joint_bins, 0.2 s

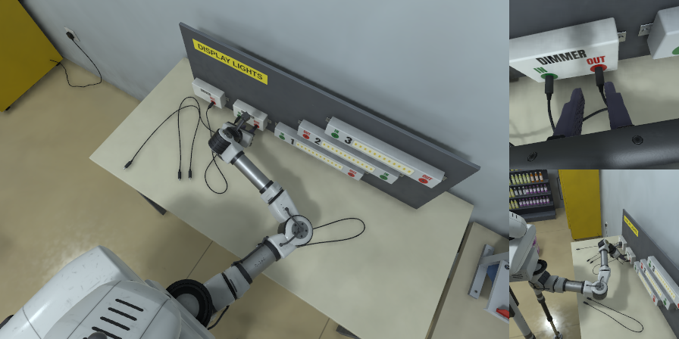R joints 19 83 -77 106 -137 90 70, 807 286 87, 70 12 -71, 17 -99 0, 27. Torso joints 538. Base. Camera 349 -134 1116, 31 26 -91, 63 -77 -1

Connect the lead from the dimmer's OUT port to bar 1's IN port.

133 128 132 144 141 113 104 62 128 128 128 128
